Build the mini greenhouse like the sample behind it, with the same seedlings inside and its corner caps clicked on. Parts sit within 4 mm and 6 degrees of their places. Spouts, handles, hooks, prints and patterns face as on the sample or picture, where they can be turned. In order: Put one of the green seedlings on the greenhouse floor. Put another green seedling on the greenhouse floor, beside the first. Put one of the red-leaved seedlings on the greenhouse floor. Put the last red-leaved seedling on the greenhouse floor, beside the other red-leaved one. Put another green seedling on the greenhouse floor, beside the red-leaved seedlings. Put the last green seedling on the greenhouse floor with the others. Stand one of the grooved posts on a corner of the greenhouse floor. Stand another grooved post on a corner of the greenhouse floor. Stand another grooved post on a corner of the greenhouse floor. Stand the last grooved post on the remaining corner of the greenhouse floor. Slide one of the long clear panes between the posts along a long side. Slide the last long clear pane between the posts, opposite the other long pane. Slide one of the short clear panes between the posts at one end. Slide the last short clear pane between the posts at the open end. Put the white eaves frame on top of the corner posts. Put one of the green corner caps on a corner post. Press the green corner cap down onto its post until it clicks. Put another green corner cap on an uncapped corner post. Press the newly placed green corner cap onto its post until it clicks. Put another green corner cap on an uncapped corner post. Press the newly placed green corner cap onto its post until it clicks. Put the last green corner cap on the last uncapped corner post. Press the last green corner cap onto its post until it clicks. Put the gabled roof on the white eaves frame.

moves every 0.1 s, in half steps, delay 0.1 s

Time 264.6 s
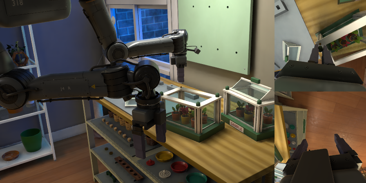C518 R503605442500600500441500419094e413555449 L546609611500600500501500400016e473557569

hold
hold
hold
L500516500
L502530499
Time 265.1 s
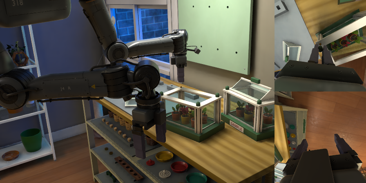C518 R503605442500600500441500419094e413555449 L547610611500600500501500400016e474557568

L501530497
L500522500
L498518501
L499518498
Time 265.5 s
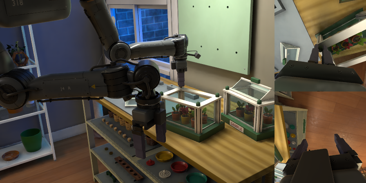C518 R503605442500600500441500419094e413555449 L547616611500600500501500400016e476557565

hold
L497506499
hold
hold
